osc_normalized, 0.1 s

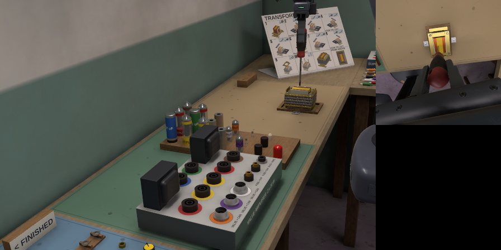R 412 -437 1054, -1 0 -100, 15 -99 0, 32. Base. Camera 98 1006 1329, 44 -82 -37, -89 -45 -7

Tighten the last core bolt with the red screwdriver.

[-0.015, 0.016, 0.002, -0.003, -0.001, 0.351, 0.58, 0.000, 0.000, 0.000]
